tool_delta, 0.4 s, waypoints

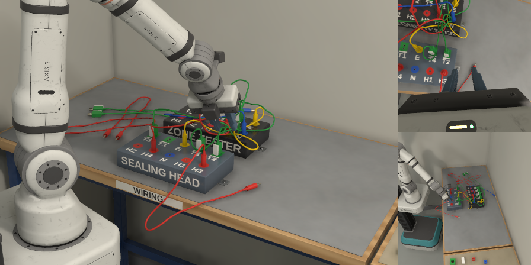R 75 631 1354, 32 85 41, 93 -19 -32, 29. Base. Camera 805, 1 43 90, 100 -2 0

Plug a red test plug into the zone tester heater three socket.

R498538525494532530500 B500500500
